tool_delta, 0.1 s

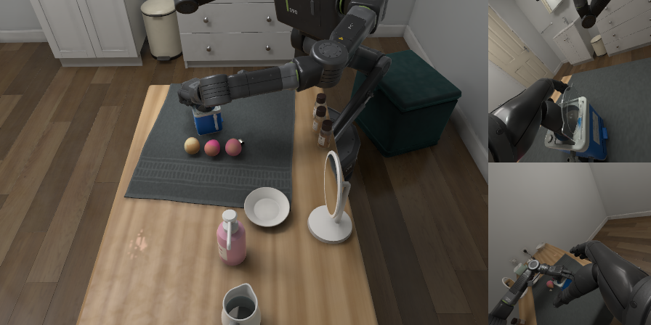R -166 432 1118, 44 36 -82, -88 0 -47, 96, tips 15 -12 123, 21 106 124, 4 106 125, -13 107 122, -28 104 102. L -147 695 884, -10 96 27, 58 28 -76, 96, tips 15 12 123, 24 -105 124, 6 -106 125, -10 -40 65, -22 -39 60. Camera 751, -1 73 68, 100 2 0

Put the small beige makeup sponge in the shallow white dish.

R500500500500500500500 L501497500505501500500t500498501i500501500m500502500r500500501l501500500
